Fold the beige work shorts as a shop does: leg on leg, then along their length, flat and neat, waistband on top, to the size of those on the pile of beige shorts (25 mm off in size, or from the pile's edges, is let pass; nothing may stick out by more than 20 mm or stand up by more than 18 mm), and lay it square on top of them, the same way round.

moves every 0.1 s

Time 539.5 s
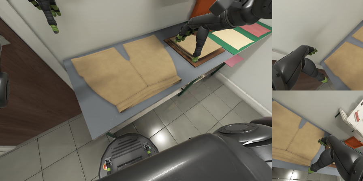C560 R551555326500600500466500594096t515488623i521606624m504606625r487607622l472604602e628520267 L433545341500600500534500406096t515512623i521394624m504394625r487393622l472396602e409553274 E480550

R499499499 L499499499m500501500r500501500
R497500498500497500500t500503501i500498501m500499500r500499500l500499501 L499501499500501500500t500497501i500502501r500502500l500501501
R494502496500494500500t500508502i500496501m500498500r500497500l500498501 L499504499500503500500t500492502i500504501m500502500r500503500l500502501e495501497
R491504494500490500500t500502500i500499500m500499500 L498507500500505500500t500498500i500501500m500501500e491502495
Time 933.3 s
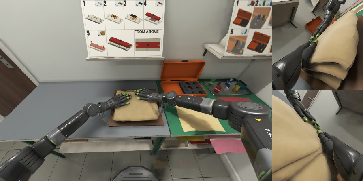C544 R515644362464590523423457548030t557602576i527642599m504653603r483644598l460623585e600576291 L475645350536589529433546443031t556398577i527357596m504347601r483355597l460377585e397609259 E500541

R500482499501500500500t499501499i500502498r500501499 L501485499t500500499
R501484498m500503496 L500485499t500499498
R505486497502500501500t498501499m500503497 L498487498502500500500
R510487495504500502500t499501499i500501499 L495489497503500500500t500499498
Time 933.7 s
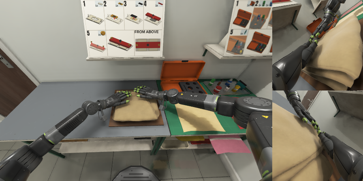C544 R516637362463590524424456547029t556603575i527644597m504652605r483645597l460623585e603571291 L475639350535588531432547443030t556397575i527357596m504347601r483355597l460377585e396607260 E500541

R517489492505499503500i500501498m500503496 L491490494504500499500
R523490491505499503500m500502497 L486490492504500498500
R526492490505499503500m500500499 L482492491505500498500
R526494490504499502500i500501498m500499501 L481496490505500499500
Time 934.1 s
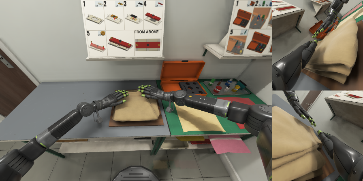C544 R524633359460586530425450543029t555604574i527642599m504654601r483645597l460623585e611574284 L470636348537586536433551446029t556396574i527357596m504347601r483355597l460377585e390605255 E500541

R525497490504500502500 L481497491504500499500
R523498491504500503500 L482499492503500498500
R523500491503500503500i500502497 L483500492503499498500
R522499492503500502500 L483500492503499499500
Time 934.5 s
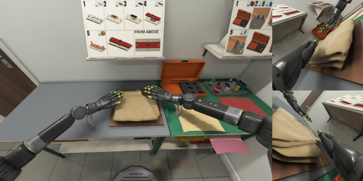C544 R534632356457583534427445541028t555604574i526641600m504653602r483645597l460623585e618579275 L462635345539583540435556448029t556396574i527357596m504347601r483355597l460377585e386603249 E500541

R522499492503501502500 L484500492503500499500
R521500492503501502500 L484499493503500499500
R520500492503500502500 L484500492503500499500
R520499492503500502500 L485500492503500499500
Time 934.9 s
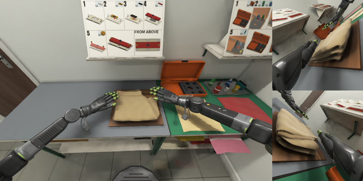C544 R542632353455581538429442539028t555604574i526641600m504653602r483645597l460623585e622581267 L456635342540581544436559451029t556396574i527357596m504347601r483355597l460377585e384603243 E500541

R519499493503500502500 L486500493503500499500
R518500494503500502500 L487500494502500499500
R516500494502500502500 L487500495502499499500
R515500495502500501500 L487500495502499499500
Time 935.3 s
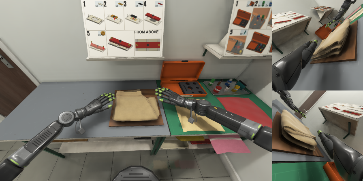C544 R549632351453578541430438536028t555604574i526641600m504653602r483645597l460623585e624583261 L450635340541578547437561452029t556396574i527357596m504347601r483355597l460377585e384605237 E500541

R513499495502501501500 L489500495502500499500
R511500496 L491500496
R507500497501500501500 L495500497501500500500
hold
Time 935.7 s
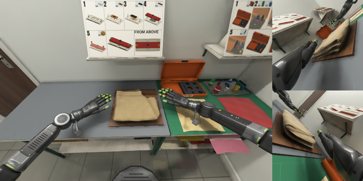C544 R554632350452576543431437536028t555604574i526641600m504653602r483645597l460623585e626583258 L447635338541577549437563454029t556396574i527357596m504347601r483355597l460377585e384606234 E500541

hold
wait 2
R500499500
R500499499 L499499499
R501497497499501499500 L498497498499499500500
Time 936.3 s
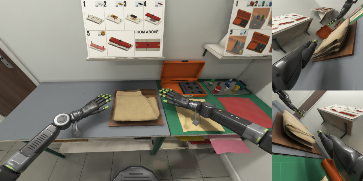C544 R554632349452576543431436535028t555604574i526641600m504653602r483645597l460623585e626583258 L447635338541577549437563454029t556396574i527357596m504347601r483355597l460377585e384606234 E500541

R502494494 L496494496
R504491492498501499500 L495491495498499501500
R505490491498502499500 L494489493498498501500e485481499
R505488491498502499500 L493488493498498501500
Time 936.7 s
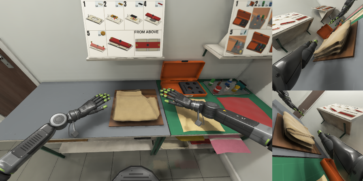C544 R556629346454578542431439539028t555604574i526641600m504653602r483645597l460623585e628580256 L444632336539579548438561451029t556396574i527357596m504347601r483355597l460377585e380601233 E500541

R505488489497502498500 L493488492497498501500
R505487488497503498500 L492487492497498501500
R505487488497503498500 L491486492497497502500
R506487488497502498500 L492486491497497501500
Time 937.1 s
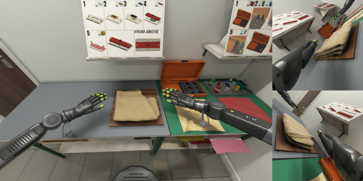C544 R558624342458581541431442544028t555604574i526641600m504653602r483645597l460623585e632573252 L441627333536581546439557446029t556396574i527357596m504347601r483355597l460377585e373591232 E500541

R506486488497502498500 L492486491497498501500
R506486488497503498500 L491486491497498501500
R506486488497503499500 L491486492497497502500
R506487489497502499500 L492486492497497502500
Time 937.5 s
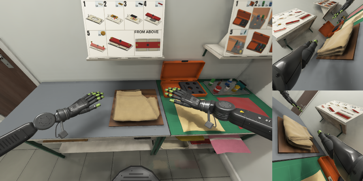C544 R561619337461583539432445548028t555604574i526641600m504653602r483645597l460623585e635566248 L438621329532584544440554441029t556396574i527357596m504347601r483355597l460377585e368579230 E500541

R505488489497502498500 L492487492497498501500
R505489490497502498500 L493488493497498501500
R504489490498502499500 L493489494498498501500
R504491492498502499500 L494491495498499501500
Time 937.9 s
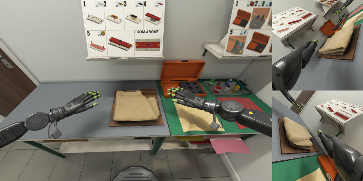C544 R562614333464586537432449552028t555604574i526641600m504653602r483645597l460623585e637560244 L435617326530586542441551438029t556396574i527357596m504347601r483355597l460377585e365567230 E500541

R504493494 L496492495498499501500
R502495497499501499500 L498495497
hold
hold
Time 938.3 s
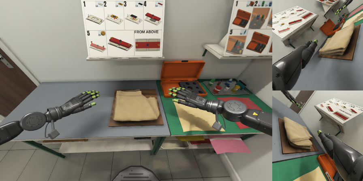C544 R563613331465586537432450554028t555604574i526641600m504653602r483645597l460623585e637558242 L434615325529587541441550437029t556396574i527357596m504347601r483355597l460377585e364562230 E500541

hold
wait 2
L499500501
R499499501
hold
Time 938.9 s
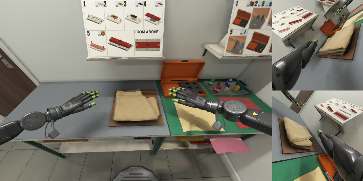C544 R563613332465586536432450554028t555604574i526641600m504653602r483645597l460623585e637558242 L433616326529587541441550437029t556396574i527357596m504347601r483355597l460377585e364563230 E500541

hold
R500500500
hold
hold
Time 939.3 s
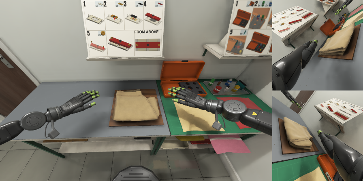C544 R563613332465586536432450554028t555604574i526641600m504653602r483645597l460623585e637558242 L433616325529587541441550437029t556396574i527357596m504347601r483355597l460377585e364563230 E500541

hold
hold
hold
hold
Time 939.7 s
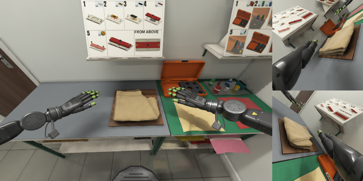C544 R563613332465586536432450554028t555604574i526641600m504653602r483645597l460623585e637558242 L433616325529587541441550437029t556396574i527357596m504347601r483355597l460377585e364563230 E500541

done
